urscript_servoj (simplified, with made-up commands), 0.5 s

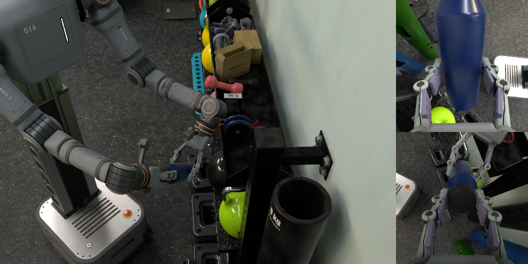R joints 35 -12 68 37 -104 -103, 555 35 994, -14 70 -70, 89 40 23, 43. L joints 22 9 75 54 -95 -80, 540 121 914, 3 -71 -71, -99 -11 7, 60. Torso joints 807. Camera 1127 -434 1930, -47 51 -72, 73 68 0
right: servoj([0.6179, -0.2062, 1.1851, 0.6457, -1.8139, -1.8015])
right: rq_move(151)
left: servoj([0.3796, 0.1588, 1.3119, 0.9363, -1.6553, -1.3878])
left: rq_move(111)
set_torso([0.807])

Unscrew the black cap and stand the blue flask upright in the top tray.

right: servoj([0.6176, -0.1999, 1.2029, 0.6465, -1.8267, -2.8988])
right: rq_move(174)
left: servoj([0.4777, 0.1504, 1.1628, 0.9414, -1.7419, -1.4355])
left: rq_move(134)
